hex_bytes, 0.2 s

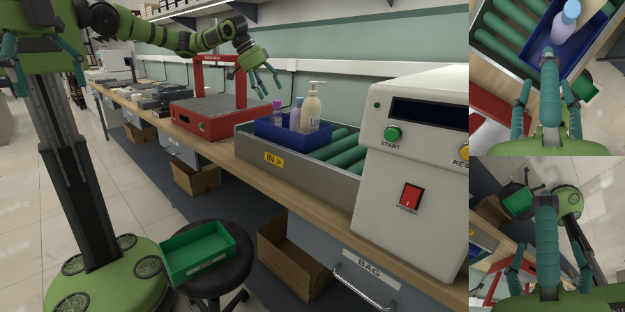R -335 63 430, 0 100 0, -79 0 -61, 102. L 112 145 824, 47 87 -17, 13 -25 -96, 66. Camera 1205, -1 42 91, 100 3 0

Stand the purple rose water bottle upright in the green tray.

8008008008008008000018098029638008008005A9
